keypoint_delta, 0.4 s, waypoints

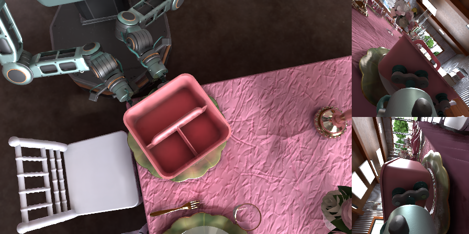R -120 949 210, 60 2 -80, -29 94 -19, 0. L -20 937 280, 52 1 -85, -71 -55 -44, 0. Camera 1582, 0 98 20, 100 0 0

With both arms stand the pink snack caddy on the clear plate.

R500510500500500500501500500 L499508499498500498498500498
